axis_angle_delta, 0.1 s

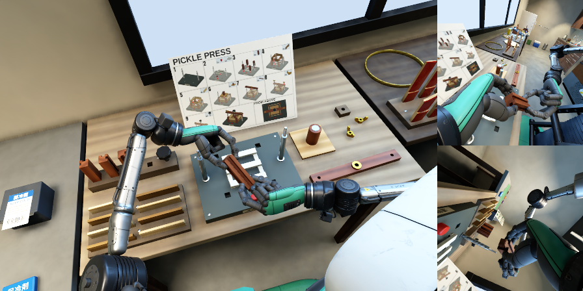R 378 87 176, 86 50 -15, -50 86 0, 22, tips 14 27 124, 24 63 126, 6 66 125, -10 43 56, -22 42 51. L 437 124 217, -67 -42 -62, -53 85 1, 22, tips 15 -29 124, 23 -66 125, 6 -67 125, -10 -40 61, -21 -39 56. Base. Camera 70 182 796, 59 -6 -81, -24 -97 -10

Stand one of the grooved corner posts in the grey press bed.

right position: 0.0 0.0 0.0; gripper: 0.8; thumb: 0.1 0.4 -0.1; index: 0.0 -0.3 0.0; middle: 0.0 -0.3 0.0; ring: 0.0 0.0 0.0; little: 0.1 -0.1 0.1
left gripper: 0.8; thumb: 0.1 -1.0 -0.2; index: -0.1 0.6 -0.2; middle: 0.0 0.5 -0.2; ring: 0.0 -0.1 -0.4; little: 0.0 -0.1 -0.3
base: 0.0 0.0 0.0
